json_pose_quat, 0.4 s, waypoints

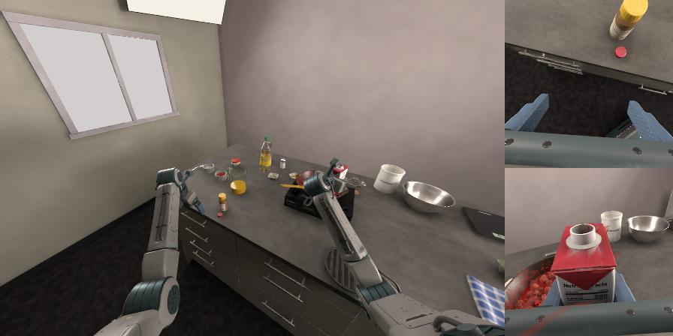R 605 -576 255, 39 -87 -30, -91 -40 -2, 45. L 764 52 127, 22 -20 -96, -67 -74 0, 110. Camera 142 -32 670, 82 -27 -51, -31 -95 0
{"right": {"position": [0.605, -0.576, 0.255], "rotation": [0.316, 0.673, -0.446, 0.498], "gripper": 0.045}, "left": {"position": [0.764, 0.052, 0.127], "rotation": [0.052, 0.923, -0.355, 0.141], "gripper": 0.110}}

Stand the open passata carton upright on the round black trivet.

{"right": {"position": [0.458, -0.533, 0.181], "rotation": [0.330, 0.667, -0.447, 0.496], "gripper": 0.039}, "left": {"position": [0.764, 0.053, 0.127], "rotation": [0.051, 0.923, -0.354, 0.141]}}
